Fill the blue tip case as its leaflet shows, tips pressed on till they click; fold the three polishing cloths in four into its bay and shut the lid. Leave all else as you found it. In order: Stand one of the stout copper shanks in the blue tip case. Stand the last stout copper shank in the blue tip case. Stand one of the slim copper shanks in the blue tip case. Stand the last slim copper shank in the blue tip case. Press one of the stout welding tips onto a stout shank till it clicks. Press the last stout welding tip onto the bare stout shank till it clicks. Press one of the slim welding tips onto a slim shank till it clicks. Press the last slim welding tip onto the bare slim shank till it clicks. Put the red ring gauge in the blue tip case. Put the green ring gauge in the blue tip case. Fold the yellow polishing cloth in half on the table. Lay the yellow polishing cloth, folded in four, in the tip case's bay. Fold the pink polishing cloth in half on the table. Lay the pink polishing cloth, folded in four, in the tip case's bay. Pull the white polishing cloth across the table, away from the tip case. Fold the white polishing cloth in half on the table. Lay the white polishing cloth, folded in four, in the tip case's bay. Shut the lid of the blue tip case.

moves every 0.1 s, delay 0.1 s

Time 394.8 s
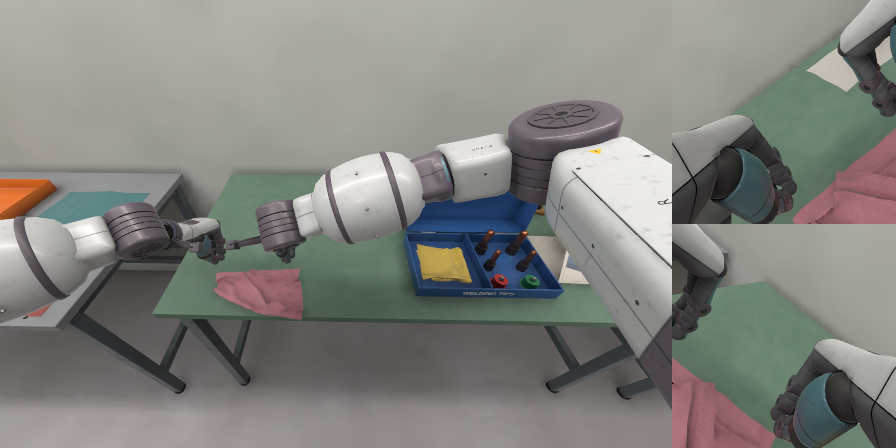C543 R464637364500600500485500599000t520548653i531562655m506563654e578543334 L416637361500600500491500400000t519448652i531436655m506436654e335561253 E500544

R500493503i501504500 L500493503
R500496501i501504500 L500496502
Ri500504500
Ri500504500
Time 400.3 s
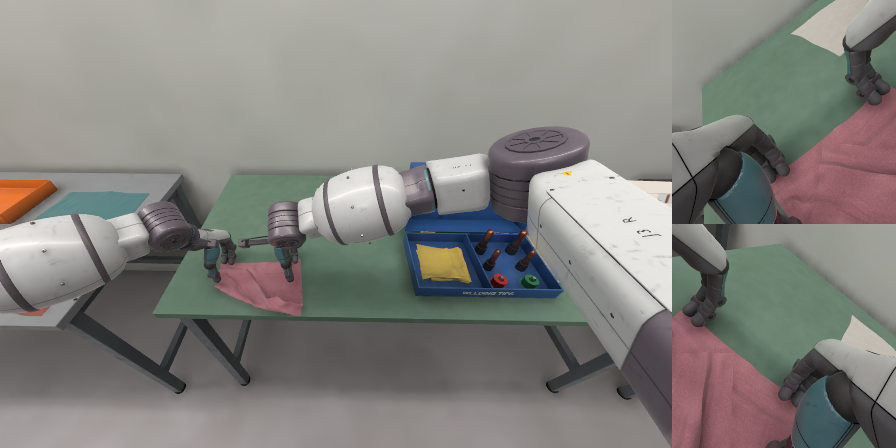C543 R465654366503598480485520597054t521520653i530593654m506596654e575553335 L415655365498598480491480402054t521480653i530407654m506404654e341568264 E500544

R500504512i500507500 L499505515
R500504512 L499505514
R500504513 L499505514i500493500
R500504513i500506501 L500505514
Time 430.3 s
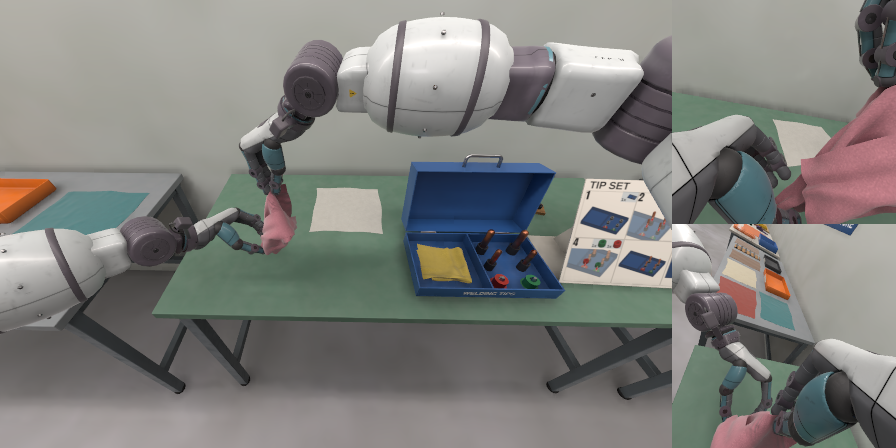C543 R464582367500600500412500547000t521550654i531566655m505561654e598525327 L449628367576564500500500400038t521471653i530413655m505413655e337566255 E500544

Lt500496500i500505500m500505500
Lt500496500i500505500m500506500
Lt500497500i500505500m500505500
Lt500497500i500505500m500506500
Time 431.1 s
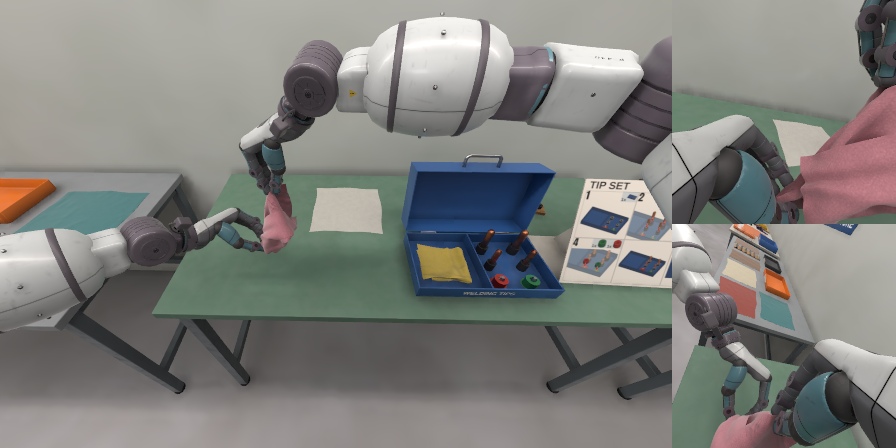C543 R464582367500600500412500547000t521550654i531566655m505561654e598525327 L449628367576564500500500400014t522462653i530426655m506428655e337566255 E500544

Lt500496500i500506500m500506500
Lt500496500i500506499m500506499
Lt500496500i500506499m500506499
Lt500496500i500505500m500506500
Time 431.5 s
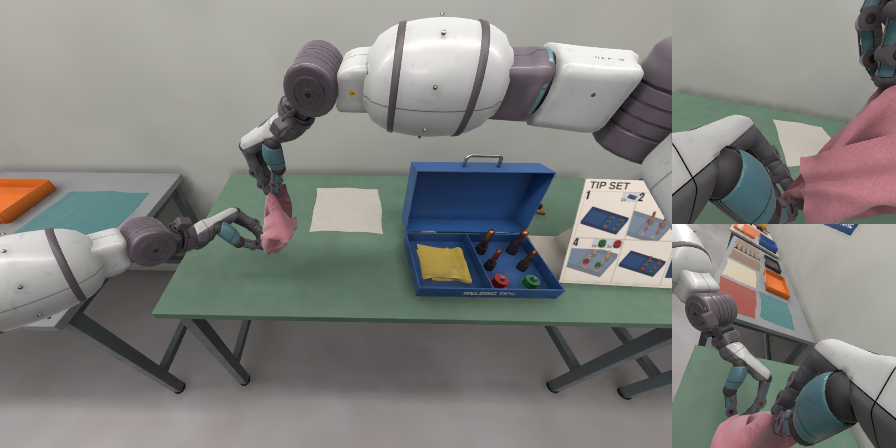C543 R464582367500600500412500547000t521550654i531566655m505561654e598525327 L449628367576564500500500400002t522457653i530434654m505436654e337566255 E500544

Lt499496500
Lt499495500i500505500
Lt500494500
Lt500493499
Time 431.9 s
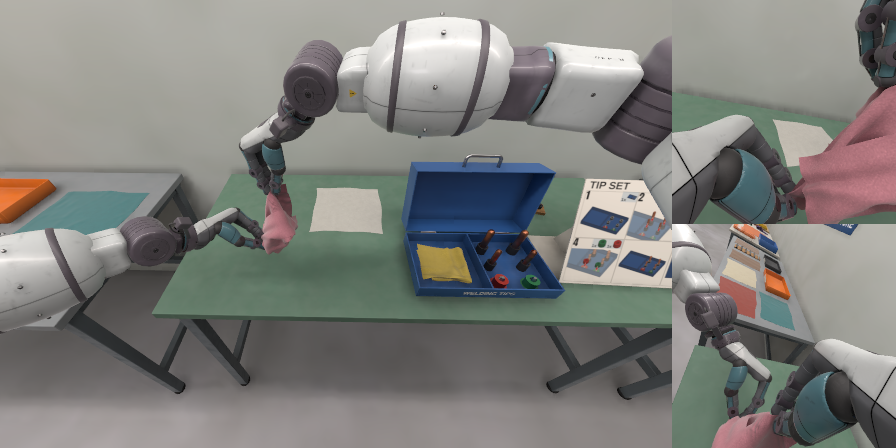C543 R464582367500600500412500547000t521550654i531566655m505561654e598525327 L449628367576564500500500400000t521456654i530436655m505438655e337566255 E500544

Lt500491497i500506498m501503498
Lt502480493i499514494m501507496
Lt503471488i498521491m501510494
Lt503468487i498522490m501510495
hold
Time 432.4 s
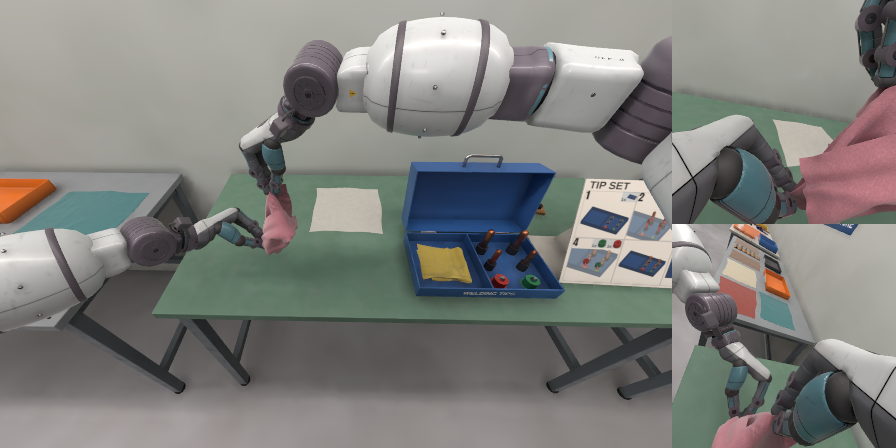C543 R464582367500600500412500547000t521550654i531566655m505561654e598525327 L449628367576564500500500400000t522454654i533437655m506441653e337566255 E500544

hold
hold
hold
hold
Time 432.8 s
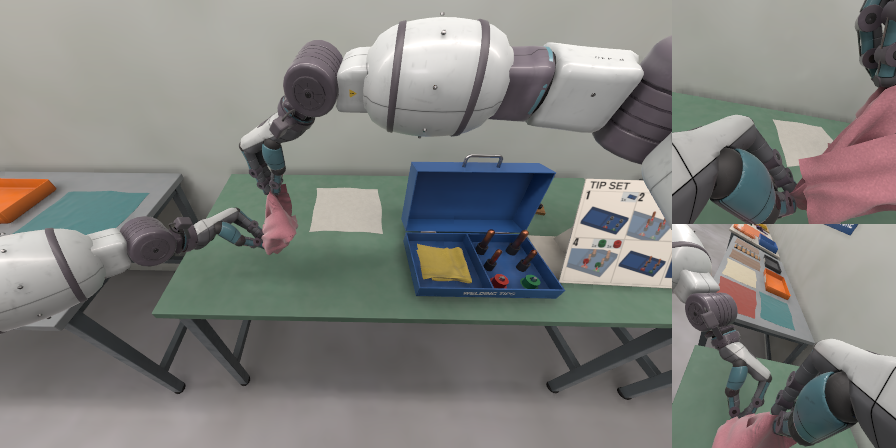C543 R464582367500600500412500547000t521550654i531566655m505561654e598525327 L449628367576564500500500400000t522453654i532437655m506441654e337566255 E500544

hold
hold
hold
hold
hold
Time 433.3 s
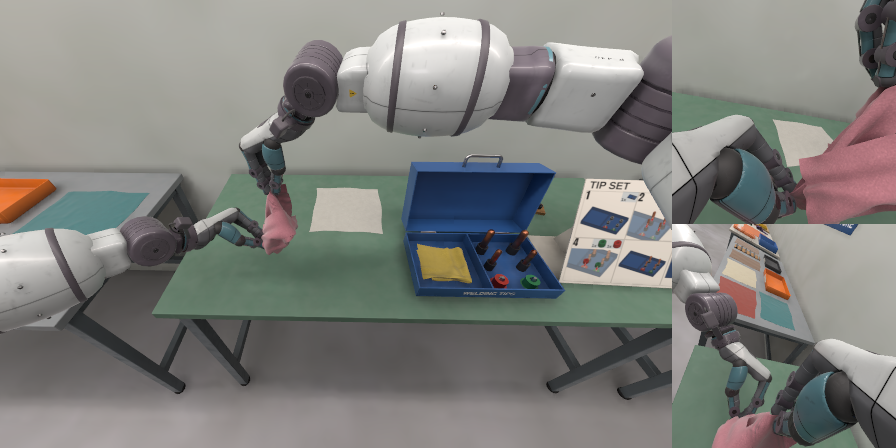C543 R464582367500600500412500547000t521550654i531566655m505561654e598525327 L449628367576564500500500400000t522453654i532437655m506441654e337566255 E500544

hold
hold
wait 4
R500500499500501500500 L498500499500500501500
R500501499501502500500 L495499499500501502500
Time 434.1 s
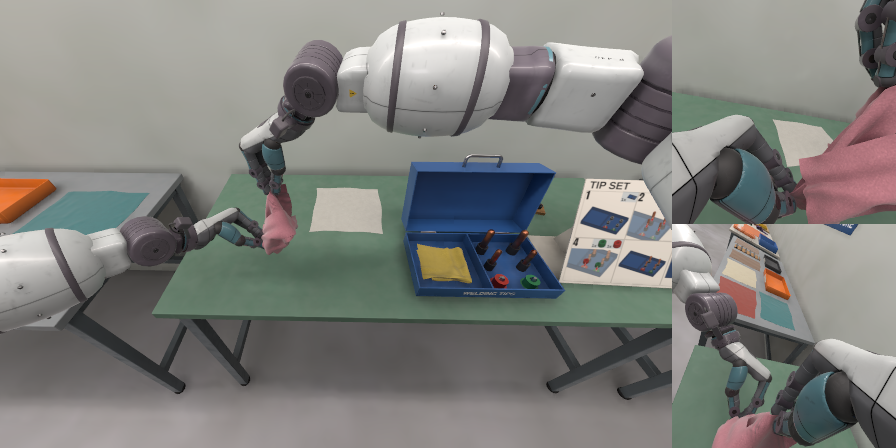C543 R464582367500600500412500548000t521550654i531566655m505561654e598525327 L449628367576565500500500400000t522453654i532437655m506441654e337566255 E500544

R500503498501505500500e500494499 L490497499500501504500
R500504498500508500500 L486496499500501506500
R500505497500510500500 L483495498500501508500
R500507497500511500500 L481495498500501510500
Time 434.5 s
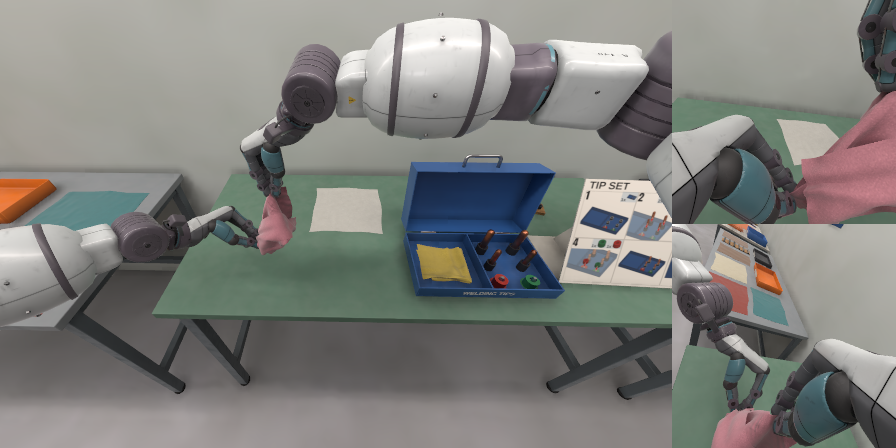C543 R464584367500600500416500555000t521550654i531566655m505561654e598523327 L444627366572570499499500400000t522453654i532437655m506441654e336564253 E500544

R500507497500512500500 L480493499500501510500
R500506497500512500500 L480493498500502510500
R500506496501511500500 L481492497500502511500
R500506496501511499500 L482489498501502511500
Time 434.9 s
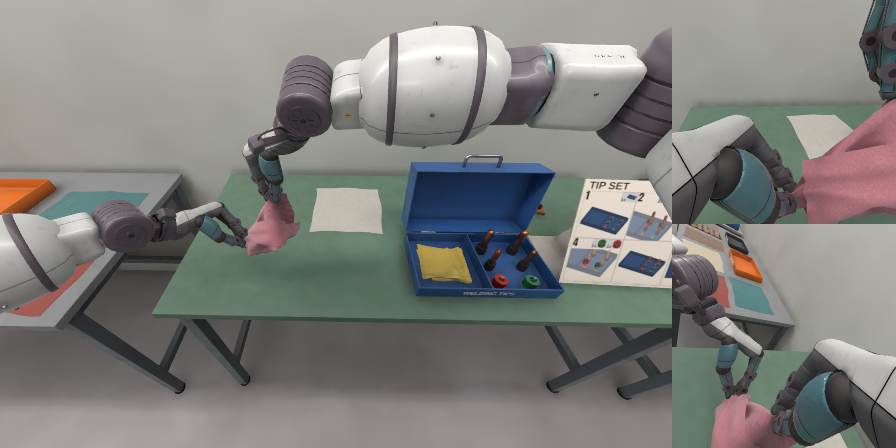C543 R464587365500600500428500570000t522550654i531566655m505561654e597522327 L434625365559581498496500400000t522453654i532437655m506441654e334559250 E500544

R500506497500512500500 L483487498501501511500
R500506497500512500500 L483488497500501511500
R500507497500512500500e493496502 L484487497500502511500
R499507496500511499500e490496503 L485486497500502511500
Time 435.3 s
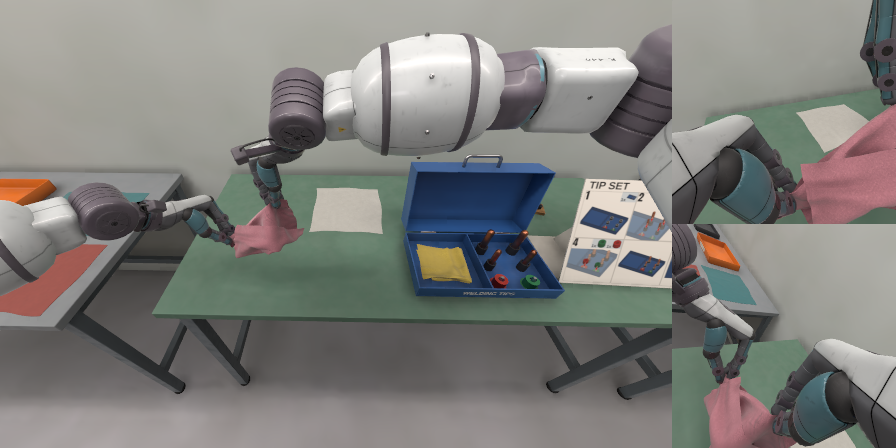C543 R464589364499600500440500580000t522550654i531566655m505561654e595523328 L427620364548588498495500400000t522453654i532437655m506441654e333556248 E500544

R499506496500511499500 L487484497501502511500
R500506497501512500500 L489483497501501512500
R500506497501512500500 L490482497501501512500
R500507496500512500500 L491482497501502511500
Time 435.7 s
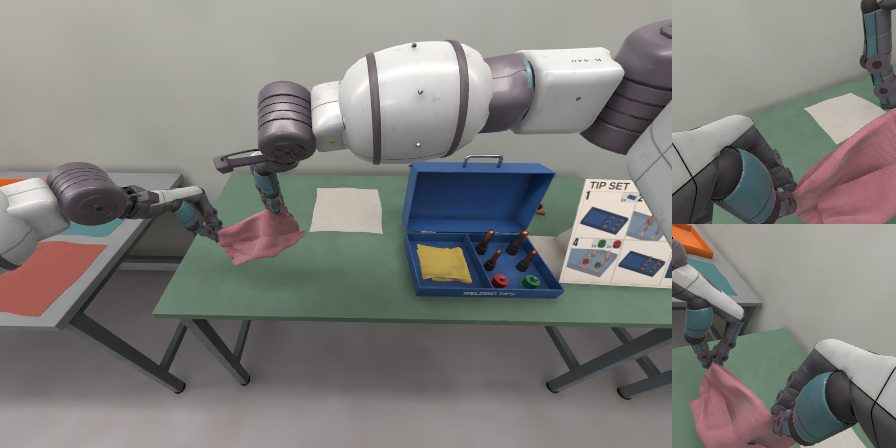C543 R464592363500600501455499589000t522550654i531566655m505561654e592522329 L422614363532595498493501400000t522453654i532437655m506441654e332553246 E500544

R500507496500512499500 L492482496500502511500
R500506497500512499500 L493482497500501512500
R499506497500511500500 L496481497501501511500
R500507497500511500500 L497481497501502511500
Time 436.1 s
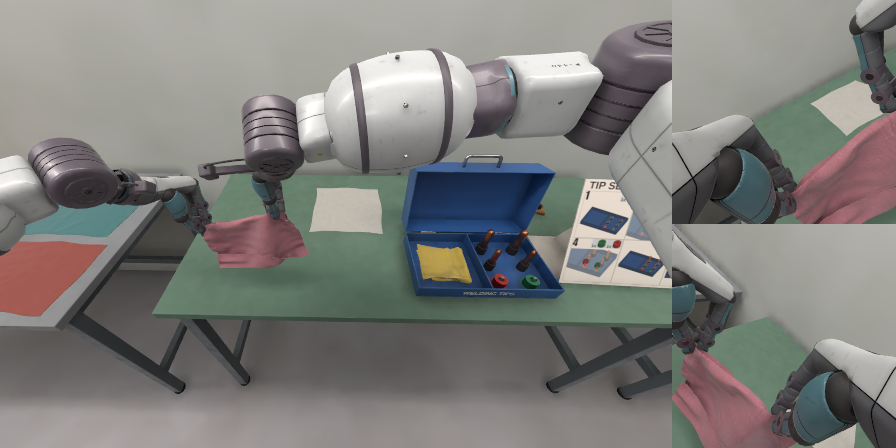C543 R464595361500600500471500596000t522550654i531566655m506561654e588523331 L418607361516599498490500400000t522453654i532437655m506441654e332550247 E500544

R501506497500510499500 L498482497501502510500e501492506
R500504497500509499500 L499485497501501509500e502494507
R499503498500507500500 L499489498501501507500
R499502499500504500500 L500494499500501504500
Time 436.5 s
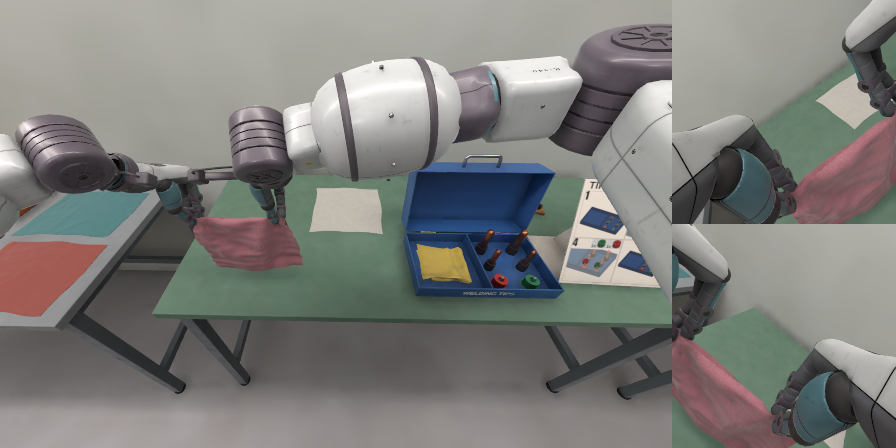C543 R464597360500600500486500599000t522550654i531566655m506561654e583524332 L416599360502600500488501401000t522453654i532437655m506441654e332548249 E500544

R500502500 L500497500
hold
hold
R500499500
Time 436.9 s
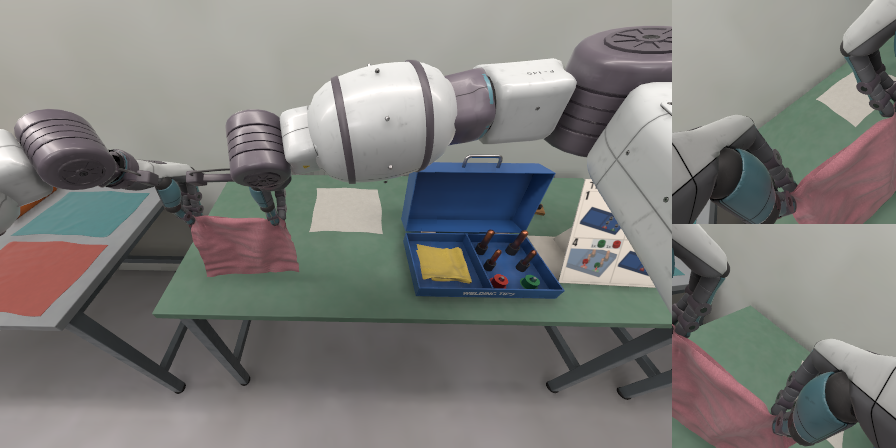C543 R464598360500600500487500599000t522550654i531566655m506561654e582524332 L416599360501600500487500401000t522453654i532437655m506441654e333548250 E500544

hold
hold
hold
hold
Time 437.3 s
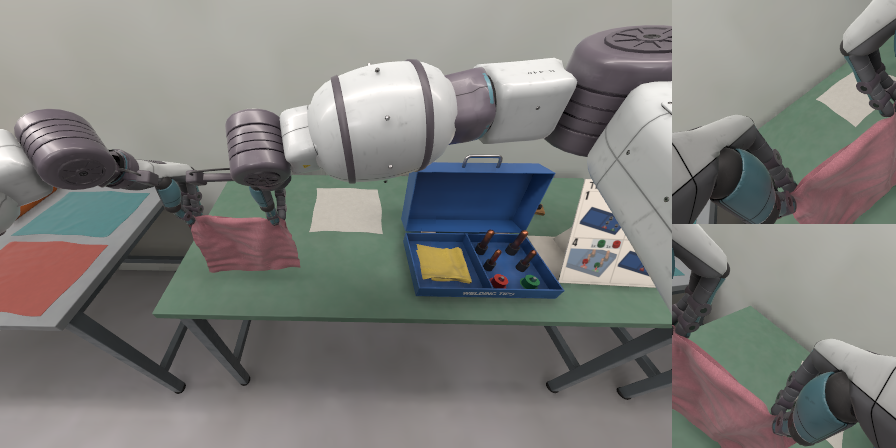C543 R464598360500600500487500599000t522550654i531566655m506561654e582524332 L416599360501600500487500401000t522453654i532437655m506441654e333548250 E500544

hold
hold
hold
hold
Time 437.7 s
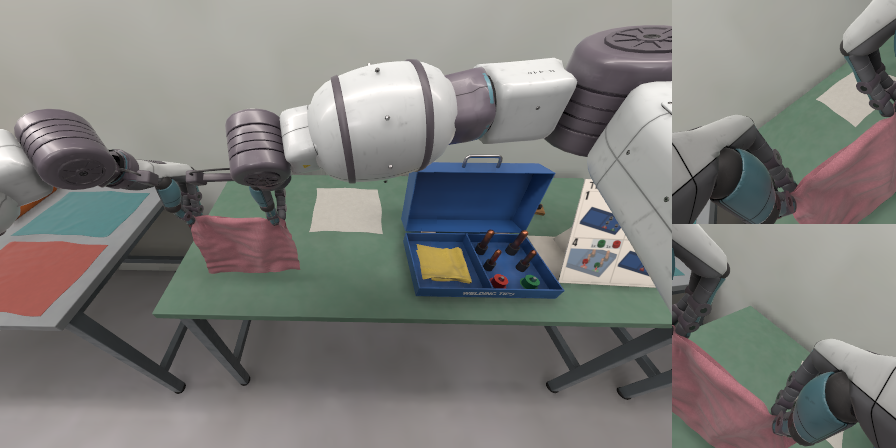C543 R464598360500600500487500599000t522550654i531566655m506561654e582524332 L416599360501600500487500401000t522453654i532437655m506441654e333548250 E500544

hold
hold
hold
hold
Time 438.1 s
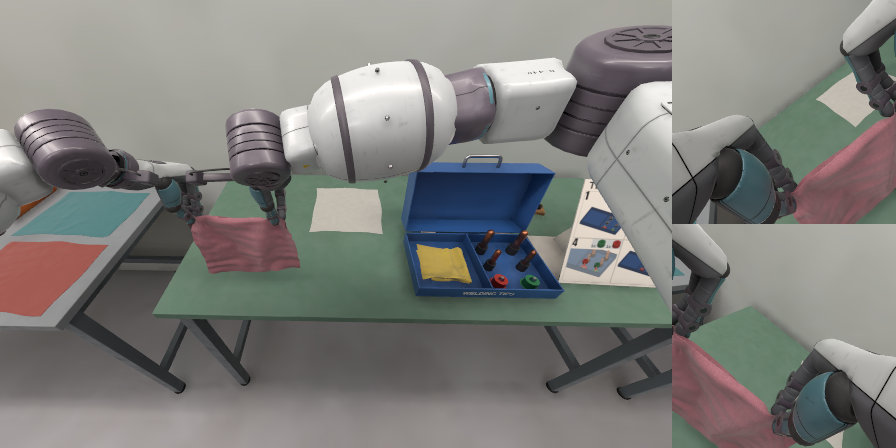C543 R464598360500600500487500599000t522550654i531566655m506561654e582524332 L416599360501600500487500401000t522453654i532437655m506441654e333548250 E500544

hold
hold
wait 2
R500501498500501500500 L500501498
R499503496 L499503497
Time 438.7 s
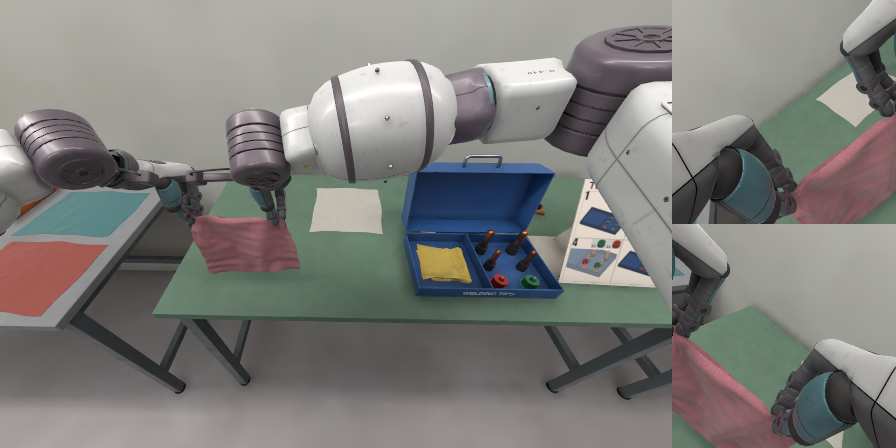C543 R464598360500600500487500599000t522550654i531566655m506561654e582524332 L416599360501600500487500401000t522453654i532437655m506441654e333548250 E500544

R498506493 L498506494
R497508491 L497508491
R496510489 L496510488
R496511487 L495511486
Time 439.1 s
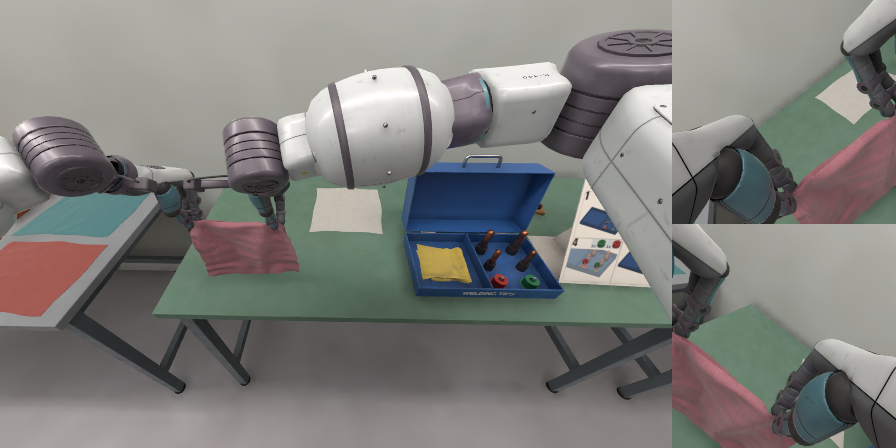C543 R463600357500600500488500599000t522550654i531566655m506561654e581525333 L415601358501600500487500401000t522453654i532437655m506441654e332548247 E500544

R496512486 L496512486500500501500
R496512486 L496512487
R496513489 L496513489
R496514492 L496513492
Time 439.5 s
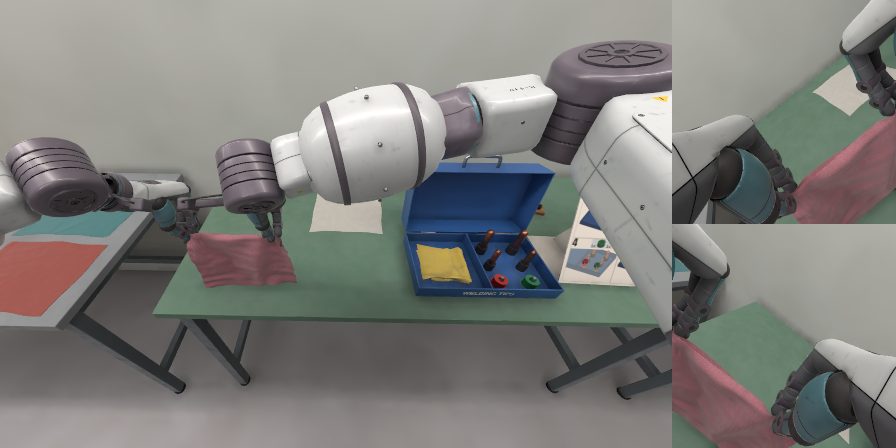C543 R461605351500600500488500599000t522550654i531566655m506561654e578529334 L413606351500600500488500401000t522453654i532437655m506441654e330547241 E500544

R496515497 L495515497
R496516501500501500500 L495516501
R497517504 L496517505
R497516507501500500500 L497516507
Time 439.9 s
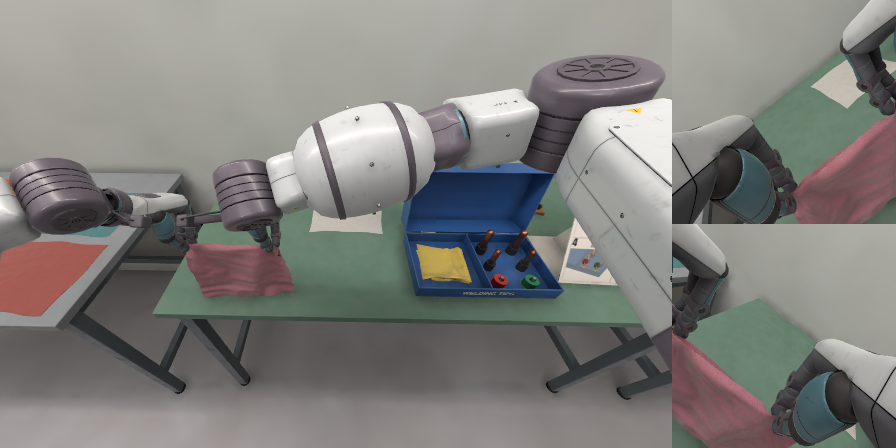C543 R460611350500600500488500599000t522550654i531566655m506561654e576532335 L411612350500600500488500401000t522453654i532437655m506441654e330548239 E500544

R498515510 L498515509501500500500
R499514511501500500500 L498513511
R500512512502500500500 L500512512502500500500
R500511514503500501500 L501512514502500499500
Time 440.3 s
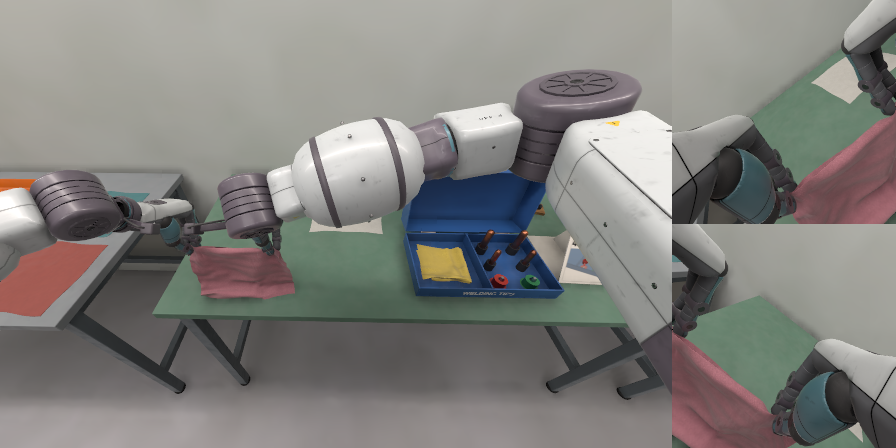C543 R459618354500600501488499599000t522550654i531566655m506561654e574536335 L410618354500600501488501401000t522453654i532437655m506441654e331550241 E500544

R500511514 L500512514502500499500
R500512515502500501500 L500511514503500500500
R500511515503500500500 L500511515503500500500
R501511514503500500500 L500511514503500500500e504504511
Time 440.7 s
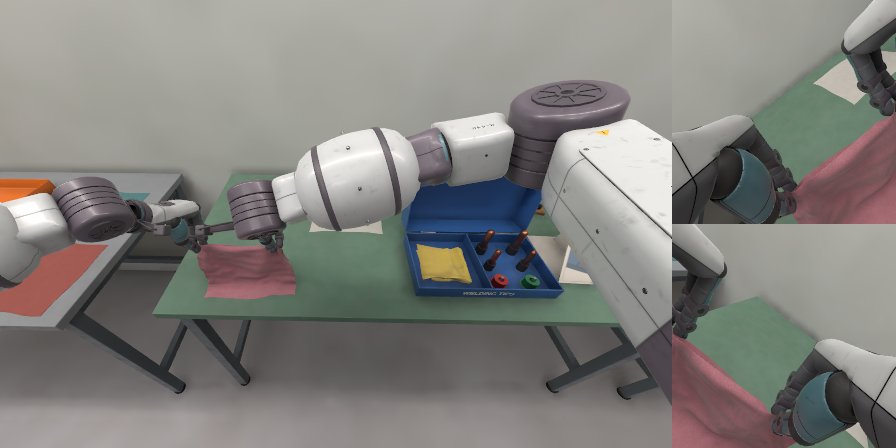C543 R459622360500600504488496599000t522550654i531566655m506561654e574539335 L410623360500600504488504401000t522453654i532437655m506441654e332553245 E500544

R501511514e499504500 L499511514
R501512514502500501500e499504500 L500511514502500500500
R500510515503500501500 L501511515503500499500
R500512514503500500500 L500512514503500499500
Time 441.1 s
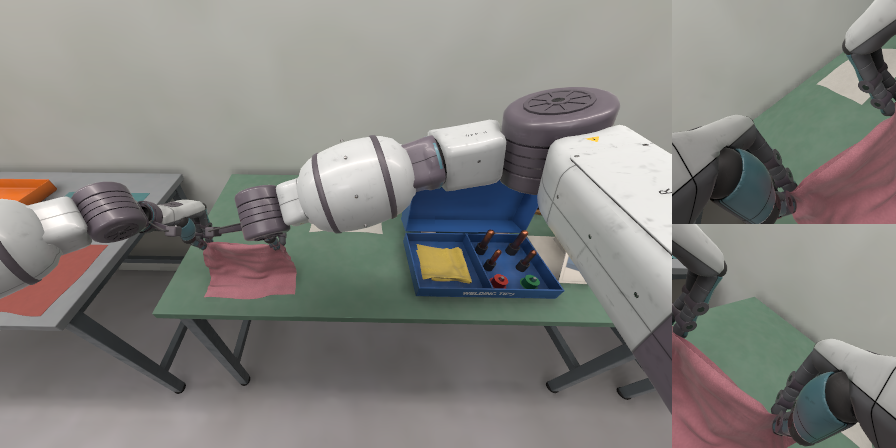C543 R459627366499600507488493599000t522550654i531566655m506561654e574541335 L410628366501600507488507401000t522453654i532437655m506441654e333555249 E500544

R500511514503500500500 L500510515504500500500
R500511514504500501500 L500511514504500500500
R501511515504500501500 L500512514503500500500
R501511515504500501500 L500511514503500500500
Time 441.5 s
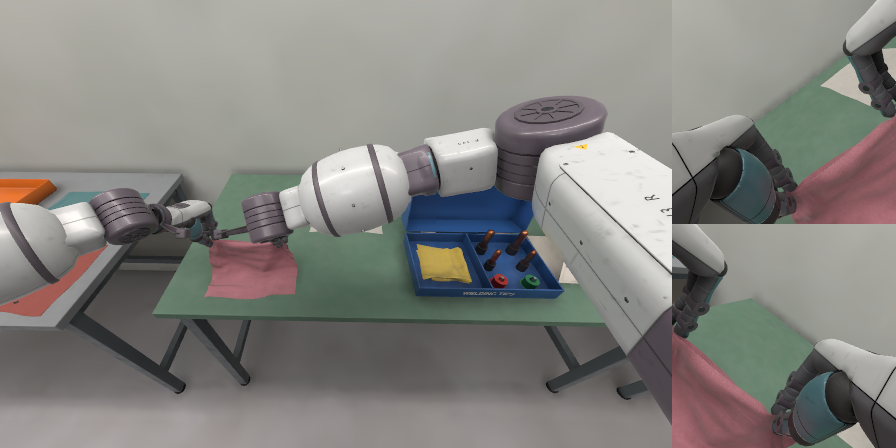C543 R459632372499599512488488599000t522550654i531566655m506561654e573544335 L410633373501599511488511401000t522453654i532437655m506441654e335558253 E500544

R501511515503500501500 L500510515504500499500
R501511514503500500500 L499511514504500499500
R500510514504500500500 L500511514504500500500
R500511514504500501500 L500511515504500500500
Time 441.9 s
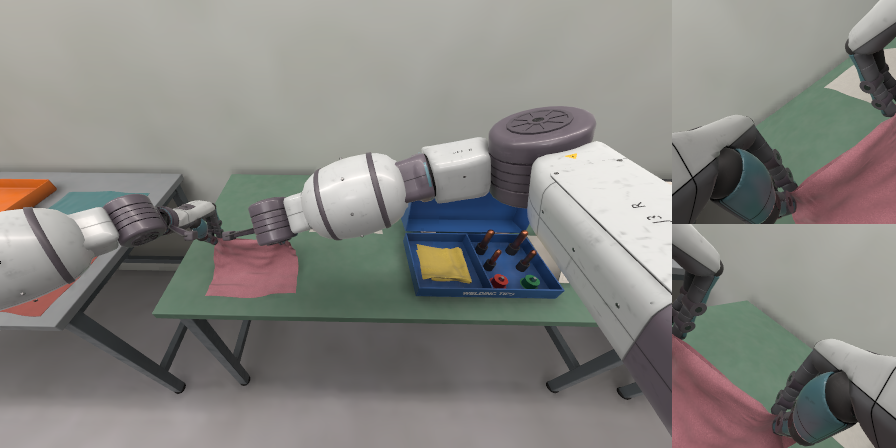C543 R459637379498599516488484598000t522550654i531566655m506561654e572547335 L410637379502599516488516402000t522453654i532437655m506441654e336562256 E500544

R500510515504500501500 L500510515503500500500
R501510516 L500510515503500500500
R500509516503500500500 L501509516503500500500
R500508516 L500508516503499499500
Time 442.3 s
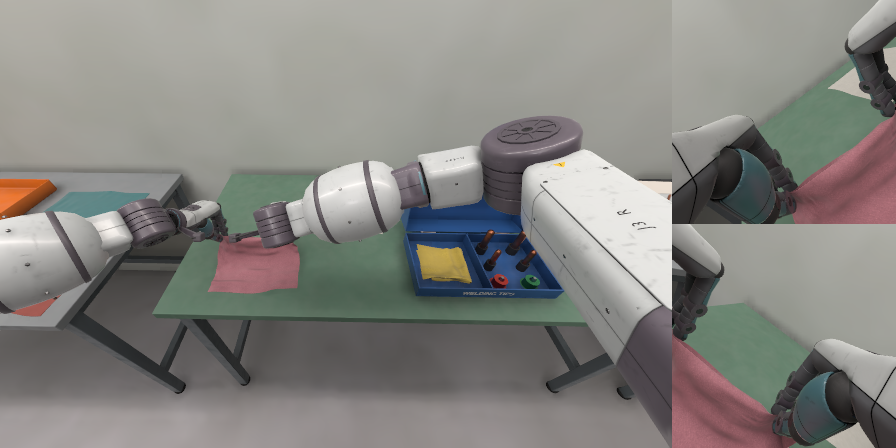C543 R459641386498598521488479597000t522550654i531566655m506561654e571550335 L410642386502598520488520403000t522453654i532437655m506441654e339566259 E500544

R500507516503500501500 L500507517e505505510
R501506517 L500507516502500500500
R501506515502500500500 L500506515503500500500
R500504514502500500500 L500505513
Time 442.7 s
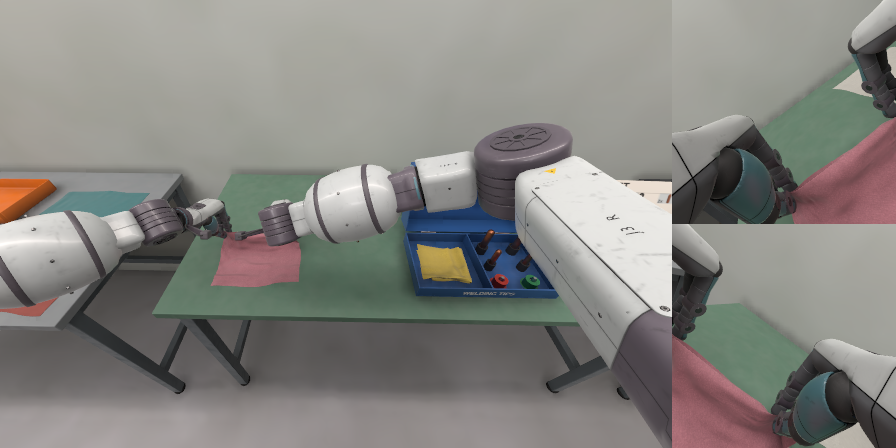C543 R459644393497597524489476596000t522550654i531566655m506561654e570553335 L410645393503597523488523403000t522453654i532437655m506441654e341568264 E500544

R500504509 L499504509
R500503505501500501500 L500502506501500500500
R500501502
R500500500501500500500
